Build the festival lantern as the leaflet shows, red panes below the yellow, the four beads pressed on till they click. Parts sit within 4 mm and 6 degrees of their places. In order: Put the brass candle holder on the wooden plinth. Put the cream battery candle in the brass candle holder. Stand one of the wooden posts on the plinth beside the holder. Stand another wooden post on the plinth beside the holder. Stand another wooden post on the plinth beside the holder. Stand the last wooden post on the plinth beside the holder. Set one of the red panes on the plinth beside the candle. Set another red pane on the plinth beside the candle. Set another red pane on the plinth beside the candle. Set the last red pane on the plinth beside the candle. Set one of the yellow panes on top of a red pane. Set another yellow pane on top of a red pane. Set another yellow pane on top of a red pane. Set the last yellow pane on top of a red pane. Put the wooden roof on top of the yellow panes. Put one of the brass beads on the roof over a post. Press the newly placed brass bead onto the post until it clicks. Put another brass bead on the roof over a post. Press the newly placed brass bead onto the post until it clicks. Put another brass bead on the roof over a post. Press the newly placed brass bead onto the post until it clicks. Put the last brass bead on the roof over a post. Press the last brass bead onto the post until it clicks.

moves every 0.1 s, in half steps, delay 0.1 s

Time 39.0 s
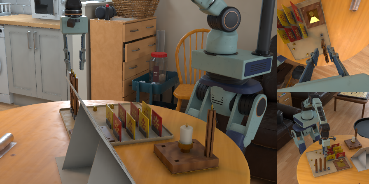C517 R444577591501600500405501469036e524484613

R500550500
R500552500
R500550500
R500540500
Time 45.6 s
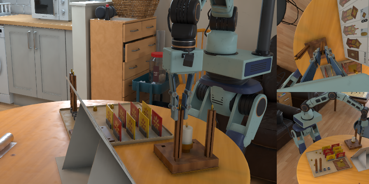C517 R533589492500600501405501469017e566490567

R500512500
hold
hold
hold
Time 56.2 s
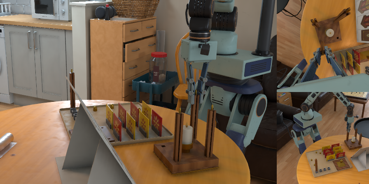C517 R549586525500600501405501469017e575463589

hold
R500508500
R500516500
R500520500
R500518500500500500515
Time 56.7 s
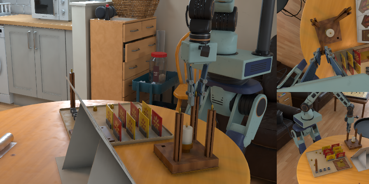C517 R549589525500600501405501469017e574464588

R500510500
hold
hold
hold
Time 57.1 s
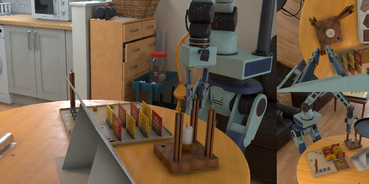C517 R549590525500600501405501469032e574464587

hold
R500476500
R500450500
R500438500
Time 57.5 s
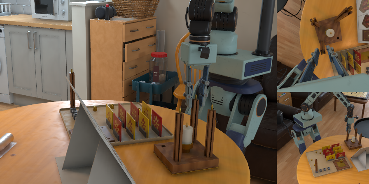C517 R549585525500600501405501469032e575462590

R499440502
R488448510
R471456521500500500504
R446460540
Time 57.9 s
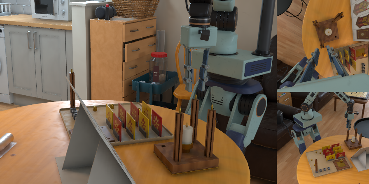C517 R546574527500600500405500469035e576458596

R430464554
R419470562
R415476565
R415482566
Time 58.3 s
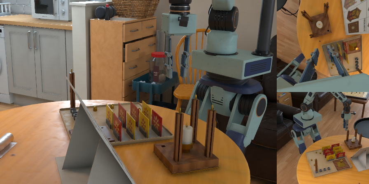C517 R530567540500600500405500469036e572455604

R415486566
R413488566502500501500
R415490565
R415492566
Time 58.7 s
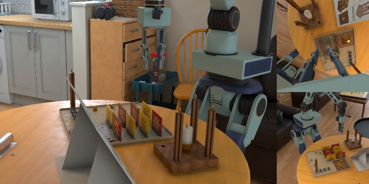C517 R511564554501600500405501469036e566454609

R413494566
R413496566
R412498567e466512505
R414498568
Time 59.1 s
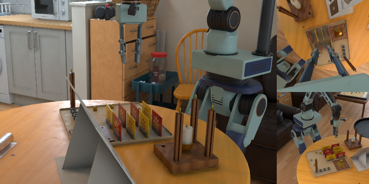C517 R492563569501600500405501469036e559457611

R415500565
R415502566
R413504566
R413506566
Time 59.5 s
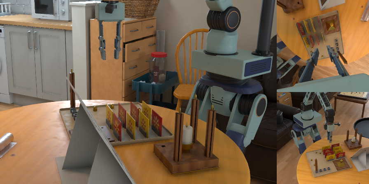C517 R474563583501600500405501469036e548461614

R412508567
R414510568
R415514566
R415518565
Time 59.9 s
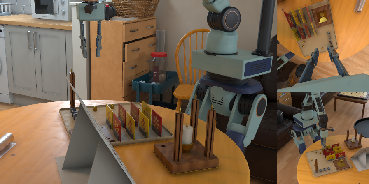C517 R455565598501600500405501469036e535470617

R417524561
R427534555
R444542543
R467540526
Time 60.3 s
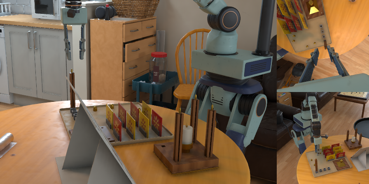C517 R439572609502600500405502469036e522482622

R487530509
R498516499
hold
hold
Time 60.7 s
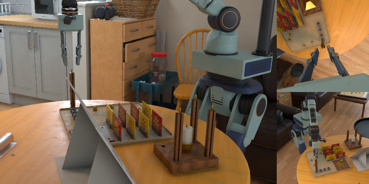C517 R437577611501600500405501469036e521485622

hold
R500518500
R500536500
R500550500
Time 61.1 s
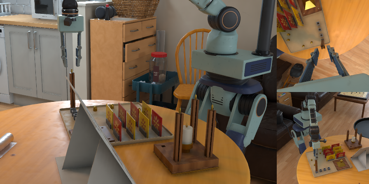C517 R437580611501600500405501469036e520486622

R500554500e489518490
R498548499
R500540500
R499522502
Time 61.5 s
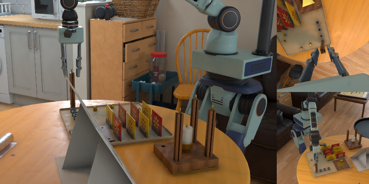C517 R437591610501600500405501469036e518489620

hold
R500500500
R500500500500500500464
hold
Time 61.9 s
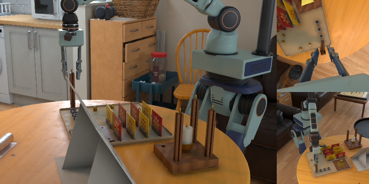C517 R437592610501600500405501469036e518490621

hold
hold
hold
hold
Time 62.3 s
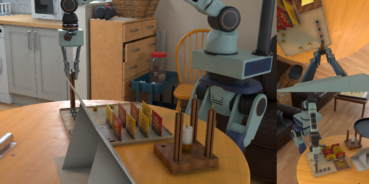C517 R437592610501600500405501469017e518490621

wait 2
R500476500
R500454500
R504446497
R508450493
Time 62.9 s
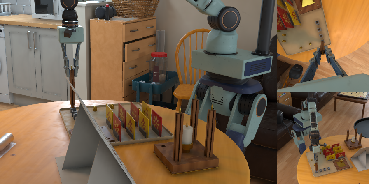C517 R437585610501600500405501469017e520487621

R521446477
R536440460
R554444442
R564454432
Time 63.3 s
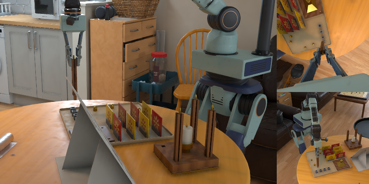C517 R443573604500600500405500469017e527477618

R569462425
R572470425
R573478423
R574482421
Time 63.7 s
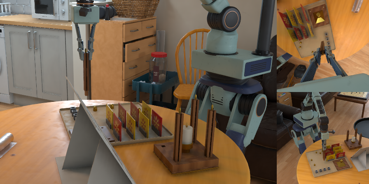C517 R458566588500600500405500469017e539468613

R574486421
R571488422e546482472
R572492420
R575494419
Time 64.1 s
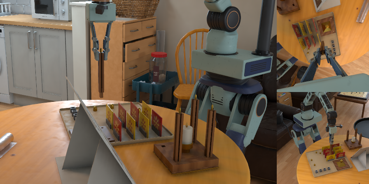C517 R474563571500600500405500469017e549464607

R574496421
R573498423
R574502421
R574506421
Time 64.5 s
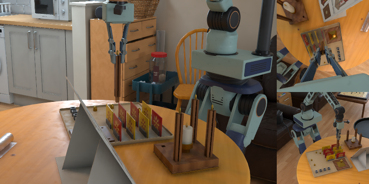C517 R490562554500600501405501469017e556462602

R574510421
R574514421
R572518420
R570522424
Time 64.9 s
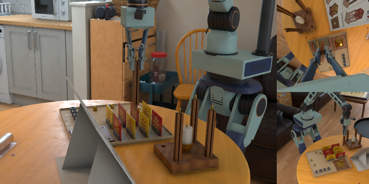C517 R506565537500600501405501469017e561463596

R569530425
R569540427
R554550442
R539558459
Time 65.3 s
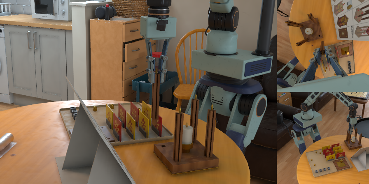C517 R521572521500600501405501469017e564468587

R521552477
R507538490e505514482
R501518498e505506491
hold
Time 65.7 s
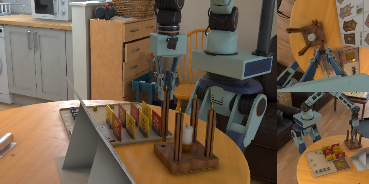C517 R525582517500600501405501469017e565471582

R500500500
R500500500
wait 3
R500508500
R500516500
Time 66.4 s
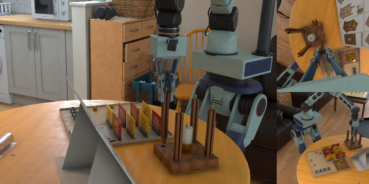C517 R525582517500600501405501469017e565472582

R500520500
R500516500
R500510500
hold
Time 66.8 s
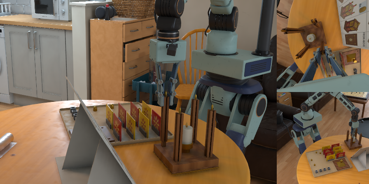C517 R525586517500600501405501469017e564473581

hold
R500498500
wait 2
R500508500
R500516500
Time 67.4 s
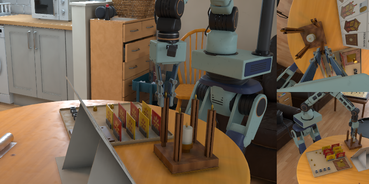C517 R525586517500600501405501469017e564473581

R500522500
R500520500500500500515
hold
hold
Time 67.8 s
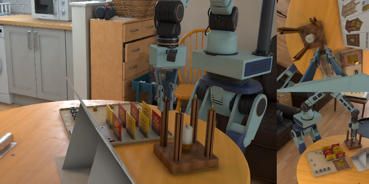C517 R525591517501600501405501469021e563475580

hold
R500500500
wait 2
R500478500
R500456500
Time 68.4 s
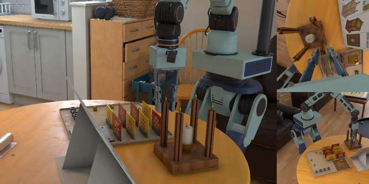C517 R525590517501600501405501469032e564474581

R500442500
R501440503
R500452509
R500468522500500500490
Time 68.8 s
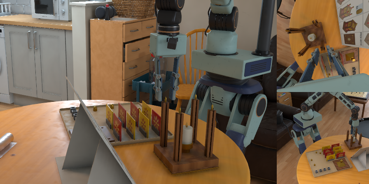C517 R525578517500600500405500469032e566469585

R498494548
R494510573
R493526588
R493538588
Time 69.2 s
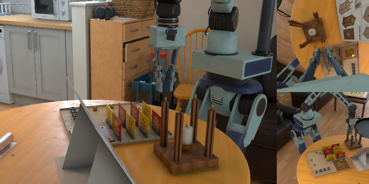C517 R524577529500600500405500469022e566463593

R494548587
R495552585
R495556580
R495562576
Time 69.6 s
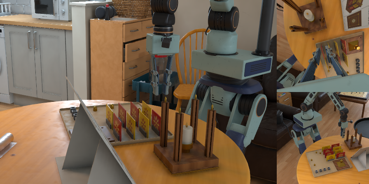C517 R523588548500600500405500469022e564460599

R495564563
R498566548
R499554529
R499538511
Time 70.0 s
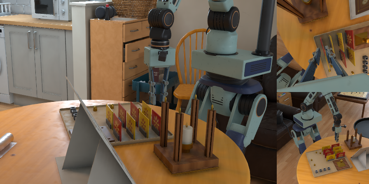C517 R522602561501600500405501469022e559463598

R499520502
hold
hold
hold
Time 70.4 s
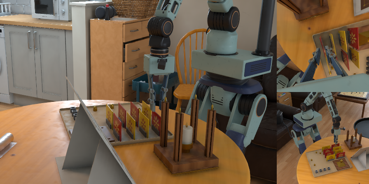C517 R522606561500600500405501469022e558464597

R500518500
R500534500
R500540500
R500536500
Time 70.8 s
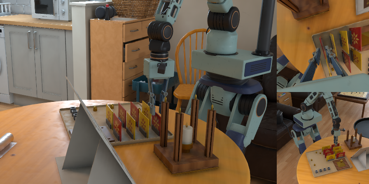C517 R522611561501600501405501469022e555467594

R500522500
R500508500
hold
R500500500500500500478
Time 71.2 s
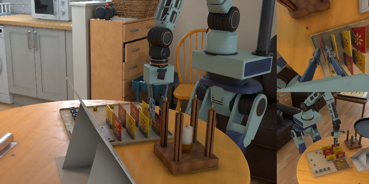C517 R522614561501600500405501469022e554469593

hold
hold
hold
hold
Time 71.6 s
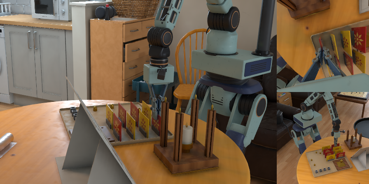C517 R522614561501600500405501469002e554469593

hold
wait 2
R500474500e518486505
R500446500e531470518
R500422500e536458534
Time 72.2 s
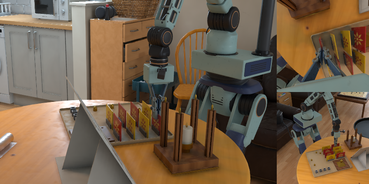C517 R522611561501600500405501469002e557466595

R500414500
R500428500501498498500
R501448498503492499500
R501452494503482499500
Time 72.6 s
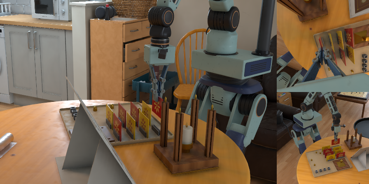C517 R522594561500600500405501467002e564458602

R505444487501472498500
R508434479499466497500
R511432470501464498500
R513438462501462498500
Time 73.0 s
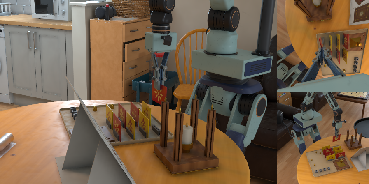C517 R523582558501600501415502448002e567455607

R516442452501462498500
R517448448499462497500
R517450444499462497500
R518456442499464497500
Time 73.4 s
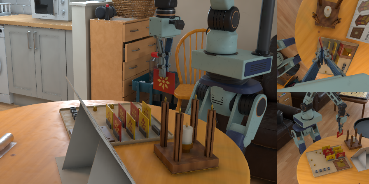C517 R527569548502600502433503426002e569454607

R521460437499462497500
R523466438499462497500
R523466433498462499500
R523470433498462499500
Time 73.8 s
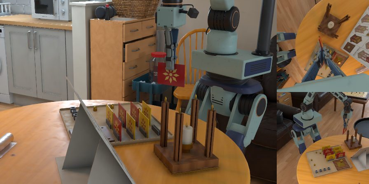C517 R531561534503600502457504410002e568457602

R522474430499462497500
R523480429499462497500
R523484429497464496500
R526488428496462498500
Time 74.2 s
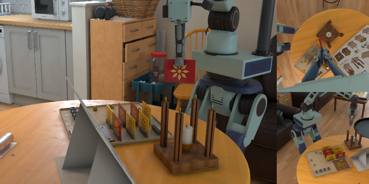C517 R536555519505600503484504401002e565463593

R525494430496462498500
R523502429497462496500
R522512430497464496500
R517528444498466499500
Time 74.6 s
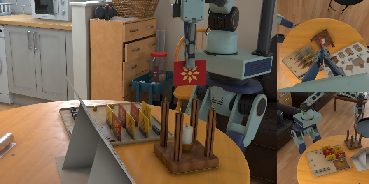C517 R541554503506600503513503401002e563473582

R516538461498472499500
R506536479496482498500
R502528492496490498500
R500516500
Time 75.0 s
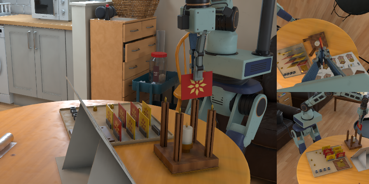C517 R543562496507600503530501405002e561479577

hold
hold
hold
hold
hold
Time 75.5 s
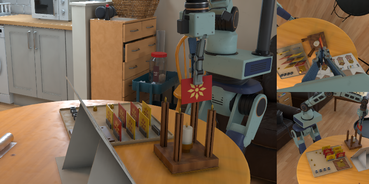C517 R544563496507600503531501405002e561479577

hold
R500508500
R498518499
R497524501
R497522501
R500520500
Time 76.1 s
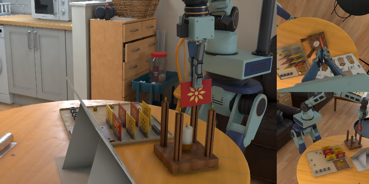C517 R543567496507600503531501405002e561480577

R500522500e507504495
R500524500e506504492
R501520498e500504496
hold
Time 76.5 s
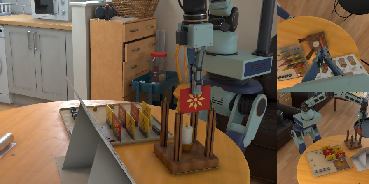C517 R543571496507600503531501405002e561481576

R500504500
hold
hold
R504506502499500506500
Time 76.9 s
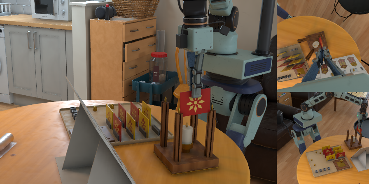C517 R543573496507600503531501405002e561481576

R508514502497500510500
R510522503497500510500
R505532503498500508500
R502554501
